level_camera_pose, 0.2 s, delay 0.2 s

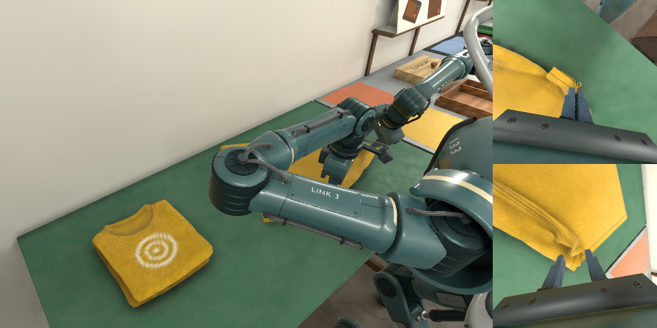R 368 575 848, -17 87 47, -31 -50 81, 38. L 196 539 586, -7 100 4, -50 0 -87, 4. Base. Camera 638, -1 62 79, 100 1 0
R592644462483587547469450581038 L549635396493600504450500413004 B500500500

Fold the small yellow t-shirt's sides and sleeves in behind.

R591649465
